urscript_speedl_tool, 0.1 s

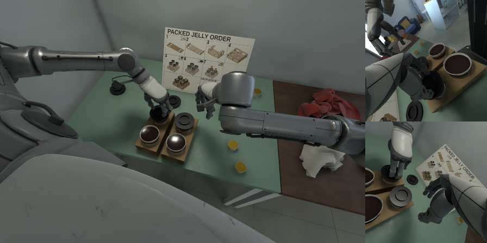R 81 484 368, 0 100 0, -28 0 96, 53, tips 13 16 134, 26 85 135, 7 86 135, -11 43 71. L -102 551 410, 0 100 0, -88 0 48, 43, tips 14 -20 134, 26 -79 135, 7 -80 136, -11 -47 60. Base. Head 28 57. Camera 667, 0 84 54, 100 0 0

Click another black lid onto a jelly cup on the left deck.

speedl(in_tool([0.000, 0.000, 0.000, 0.00, 0.00, 0.00]), a=5) # right
rq_move(124) # right
set_thumb([0.000, 0.000, 0.000]) # right
set_index([0.000, 0.000, 0.000]) # right
set_middle([0.000, 0.000, 0.000]) # right
set_ring([0.000, 0.000, 0.000]) # right
speedl(in_tool([0.000, 0.000, 0.000, 0.00, 0.00, 0.00]), a=5) # left
rq_move(187) # left
set_thumb([0.000, 0.000, 0.000]) # left
set_index([0.000, 0.000, 0.000]) # left
set_middle([0.000, 0.000, 0.000]) # left
set_ring([0.000, 0.000, 0.000]) # left
set_base([0.000, 0.000, 0.00])
set_head([0.00, 0.00])
